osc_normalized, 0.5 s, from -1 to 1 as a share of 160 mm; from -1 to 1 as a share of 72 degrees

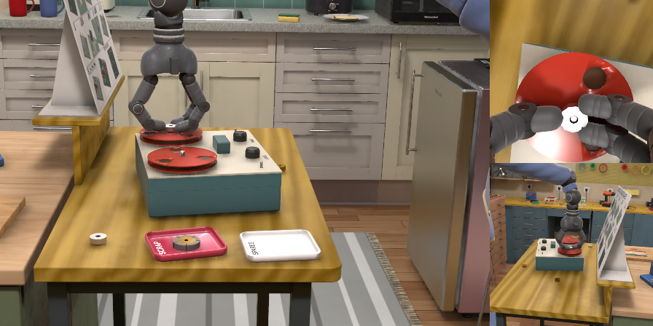R 793 -79 99, 0 0 -100, -87 -50 0, 14, tips 0 -20 158, 15 16 159, -15 17 160. Base. Camera 355 1443 512, 18 -94 -29, -98 -19 2

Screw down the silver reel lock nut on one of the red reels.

[0.008, -0.002, -0.005, -0.005, -0.006, -0.107, 0.99, 0.000, 0.000, 0.000, 0.000, 0.000, 0.000, 0.000, 0.000, 0.000, 0.000, 0.000, 0.000]
